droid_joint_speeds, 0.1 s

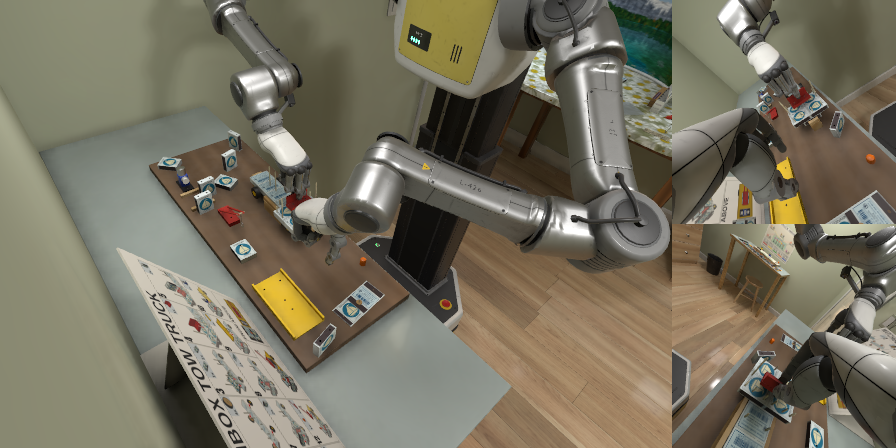R joints 64 50 -85 122 72 -35 -7, 491 -17 967, 0 7 -100, -2 100 7, 0, tips 17 44 134, 18 59 135, 7 49 68, -11 47 60. L joints 40 51 -43 114 84 -68 -31, 561 156 986, 0 0 -100, -7 100 0, 27, tips 14 -20 134, 17 -80 135, 7 -47 80, -11 -43 71. Torso joints 844. Base. Camera 879 525 1535, -49 -51 -70, -77 64 7

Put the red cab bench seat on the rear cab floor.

[-0.07, 0.01, 0.03, 0.04, -0.22, -0.02, 0.18, 1.00, 0.000, 0.000, 0.000, 0.000, 0.000, 0.000, 0.000, 0.000, 0.000, 0.000, 0.000, 0.000, 0.00, 0.00, 0.00, 0.00, 0.00, 0.00, 0.01, 0.74, 0.000, 0.000, 0.000, 0.000, 0.000, 0.000, 0.000, 0.000, 0.000, 0.000, 0.000, 0.000, -0.001, 0.000, 0.000, 0.00]
